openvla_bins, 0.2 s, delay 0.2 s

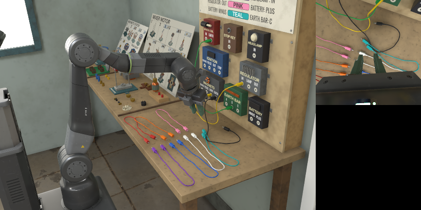R 165 26 1350, 31 69 66, 77 23 -60, 26. Base. Camera 1541, -6 -91 -42

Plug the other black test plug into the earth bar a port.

134 133 132 132 122 122 94 128 128 128
